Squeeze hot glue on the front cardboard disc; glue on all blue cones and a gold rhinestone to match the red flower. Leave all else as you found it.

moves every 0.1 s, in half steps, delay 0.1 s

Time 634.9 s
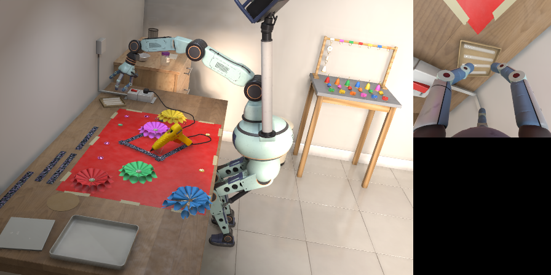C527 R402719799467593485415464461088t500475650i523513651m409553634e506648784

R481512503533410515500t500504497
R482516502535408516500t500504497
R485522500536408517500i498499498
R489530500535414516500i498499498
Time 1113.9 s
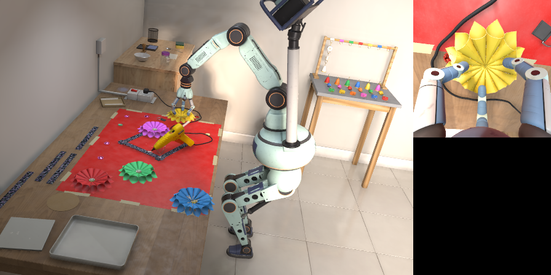C527 R497737782500600500412500547066t500465647i545526647m469518646e555613759

Rt500502500
hold
Ri497498500
Ri495496500
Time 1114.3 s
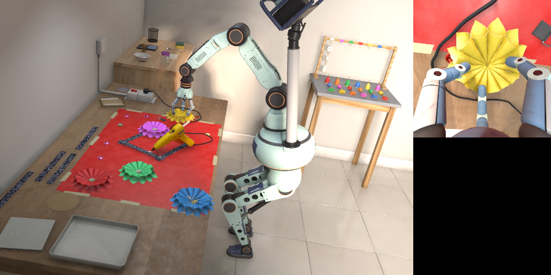C527 R497737782500600500412500547067t500467647i548528646m469518646e555613759

hold
hold
R498492499t500495500i495498500m499500501
R496484500i489494500
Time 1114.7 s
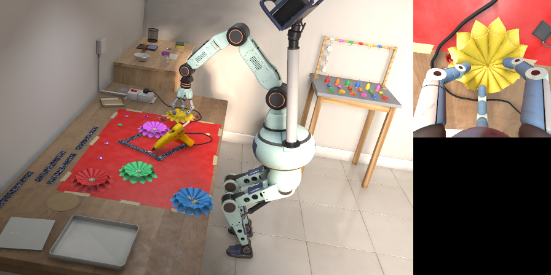C527 R497737782500600500412500547063t500467647i543524646m469518646e555613759

R478486506
R463494513t500502499i498499500m504498499
R470504510t500500499i496498500m500501500
R488510504t500499500m500501500
